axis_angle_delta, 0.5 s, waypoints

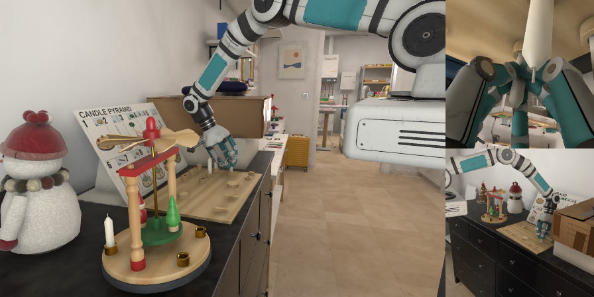R 593 -208 1017, -42 -25 -88, -4 -96 29, 9, tips 0 -12 146, 12 -4 146, 7 10 146, -8 12 147, -12 -4 146. Base. Camera 113 638 1291, 50 -84 -22, -86 -52 0

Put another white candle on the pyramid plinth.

position: -0.4 3.4 3.9; rotation: -0.41 0.91 -0.09 0.1; gripper: 0.0; thumb: 0.0 1.2 -0.7; index: -1.8 0.6 -1.1; middle: -1.1 -1.4 -1.1; ring: 1.1 -1.6 -1.1; little: 1.7 0.6 -1.1
base: 0.0 0.0 0.0
